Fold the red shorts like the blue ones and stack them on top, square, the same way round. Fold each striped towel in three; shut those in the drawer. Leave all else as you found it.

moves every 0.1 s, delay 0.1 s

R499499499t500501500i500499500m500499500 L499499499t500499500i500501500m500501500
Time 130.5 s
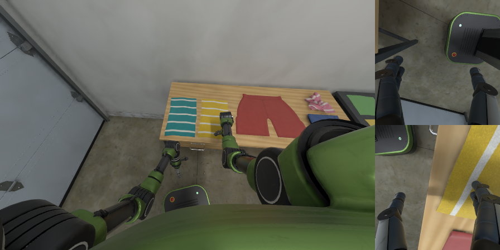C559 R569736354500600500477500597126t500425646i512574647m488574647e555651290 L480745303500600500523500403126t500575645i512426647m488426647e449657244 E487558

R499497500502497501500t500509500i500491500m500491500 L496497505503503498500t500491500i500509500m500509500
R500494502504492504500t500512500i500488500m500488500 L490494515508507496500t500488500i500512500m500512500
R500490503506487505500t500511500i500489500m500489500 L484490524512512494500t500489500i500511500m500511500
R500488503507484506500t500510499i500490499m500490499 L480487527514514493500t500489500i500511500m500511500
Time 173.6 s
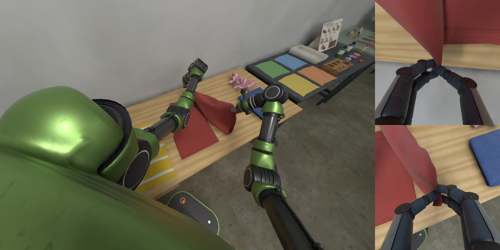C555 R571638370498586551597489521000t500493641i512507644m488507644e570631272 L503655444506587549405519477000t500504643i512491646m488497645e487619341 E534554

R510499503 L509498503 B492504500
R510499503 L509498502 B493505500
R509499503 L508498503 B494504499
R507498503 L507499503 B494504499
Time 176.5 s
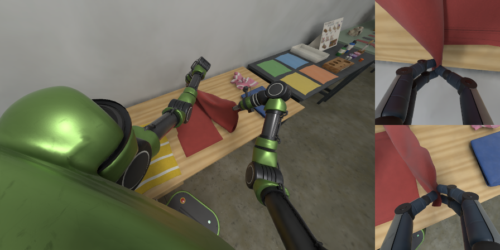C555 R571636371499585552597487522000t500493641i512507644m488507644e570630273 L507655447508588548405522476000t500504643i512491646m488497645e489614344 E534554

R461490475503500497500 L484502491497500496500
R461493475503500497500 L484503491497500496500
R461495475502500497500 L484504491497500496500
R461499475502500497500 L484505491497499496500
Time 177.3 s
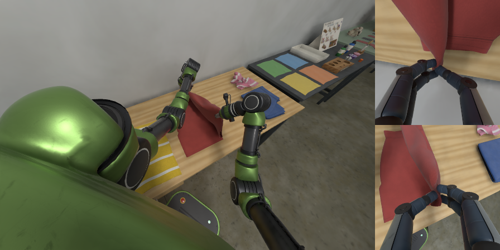C555 R546633356506582557595478521000t500493641i512507644m488507644e556641263 L497658442516589542408529473000t500504643i512491646m488497645e481622341 E534554

R464514477496500494500 L486508492497500496500
R465517478495500494500 L486509493497499496500
R467520478495500494500 L487509493497500496500
R468523478495500494500 L487509494498500495500
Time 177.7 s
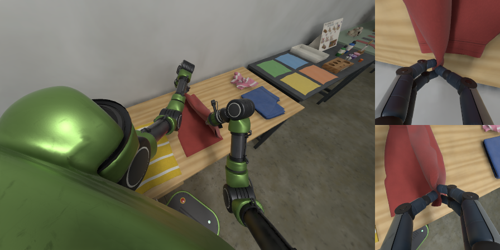C555 R534637348511584554594473522000t500493641i512507644m488507645e549644259 L492661440520590540410533472000t500504643i512491646m488497645e478625340 E534554

R470525479495501493500 L487510494498500495500
R471528480495501493500 L488511494498500495500
R473530481495501493500t500514493 L488511494497500495500
R475533482495501494500 L489511495497500495500
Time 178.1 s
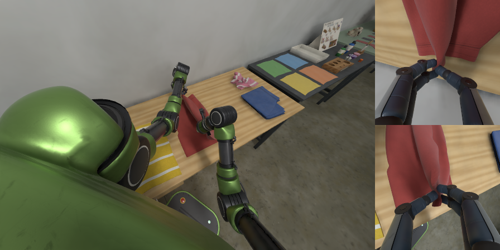C555 R524646342518586548592467523000t500493641i512507644m488507645e543647253 L488665438525589537412537471000t500504643i512491646m488497645e474627339 E534554

R476534484496501494500 L490512495497500495500
R478537485495501493500 L491513496498500495500
R481535486496501493500 L492512496498500496500
R488526489 L494508497
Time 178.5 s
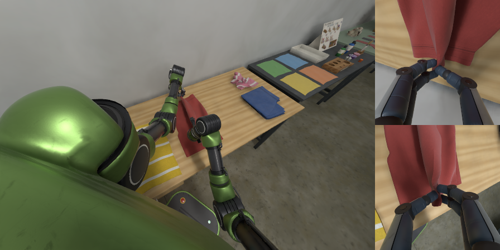C555 R516657337526586543589462524000t500494641i512507644m488507645e539650248 L485670437530589534414541470000t500504643i512491646m488497645e471628338 E534554

R494514493 L497503498499500498500
hold
R500500498499500500500 L500499499
hold
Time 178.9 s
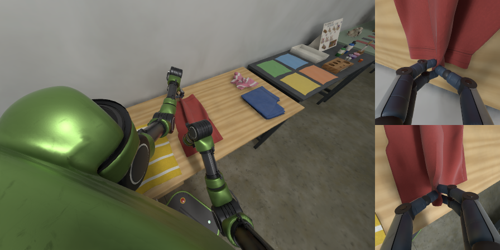C555 R513664334530586541588458524000t500494641i512507644m488507645e538651245 L484672436533589533415543469000t500504643i512491646m488497645e470628338 E534554

hold
hold
hold
hold
R497506496499500499500 L499502498500500499500
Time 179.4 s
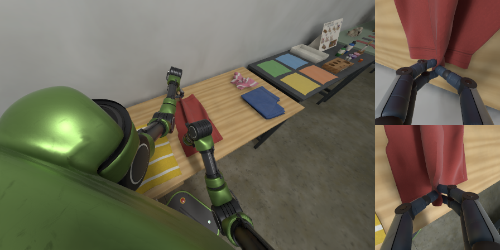C555 R513664334530587541588459524000t500494641i512507644m488507645e538651245 L483672436533588533415543469000t500504643i512491646m488497645e470628338 E534554

R494512495498501497500 L497505497499500498500t500493497i500508497m500506498
R492518493497501496500 L495509497498501497500t500494497i500507497m500505498
R491519493497501495500 L495509497498501496500
R490520493497501495500 L495509497498501496500t500492496i500509496m500507497
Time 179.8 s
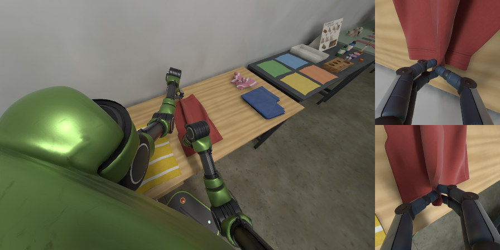C555 R512667333532586539587457524000t500494641i512507644m488507645e537651245 L483674436535588532416544469000t500503643i512491646m488497645e469629338 E534554

R491519493497501495500 L495509497499500496500t500490495i500511495m500508496
R493519494497501496500 L496509497499500496500t500488493i500513494m500510495
R495518494497501496500 L497510497498500495500t500486492i500514493m500511494
R496518495497502496500 L498510497498501495500t500484491i500516493m500513494
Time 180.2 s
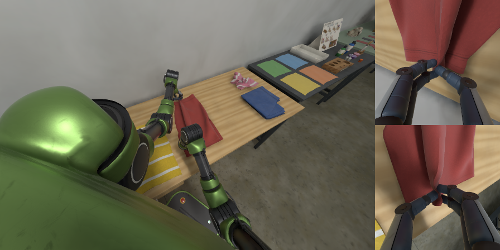C555 R509674332537586535585453525000t500494641i512507644m488507645e536651244 L481677435539587530418548468000t500503642i512491646m488498644e467629338 E534554

R496518496497502495500 L498510498498501496500
R497518496497501495500 L498510498498501496500m500512494
R497517496497501496500 L498508499498500496500
R498511497498501497500 L499506498
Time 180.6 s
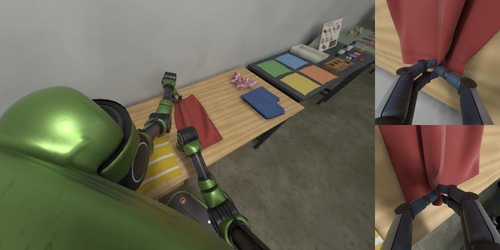C555 R508680331542585532583449525000t500494641i512507644m488507645e535651244 L481681435544586527420551468000t500503642i512491646m488499644e465629339 E534554

R499505498 L499502499
hold
hold
hold
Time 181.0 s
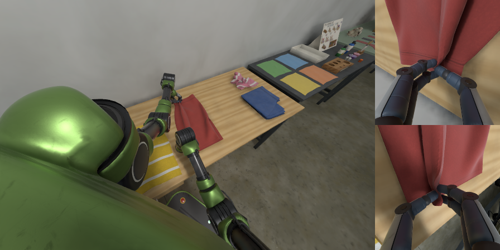C555 R507683330545584530581448525000t500494641i512507644m488507645e534650244 L480683434546585526422553467000t500503642i512491646m488499644e465628339 E534554

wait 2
Rt500508496i500493496m500493496 Lt500491494i500511495m500506496
Rt500493501i500507500m500506500 Lt500507501i500497499m500491501
Rt500480504i500518502m500518502 Lt500521503i500486501m500479502
Rt500477504i500520502m500520502 Lt500523503i500483501
R500499499 Lt500519502i500485501m500481501
Rt500492501i500507501 Lt500508501i500493501m500490501
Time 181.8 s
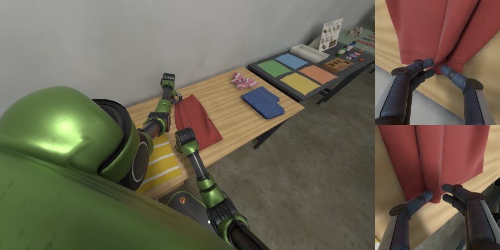C555 R507683330545584530581448525026t500478645i512521646m488521646e534650244 L480683435546585526422553467020t500519645i512481646m488484646e465628339 E534554

Rm500503500 Li500498500m500495500
hold
Rt500501500
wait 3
R499496498 L496497496
R498492498 L492495494
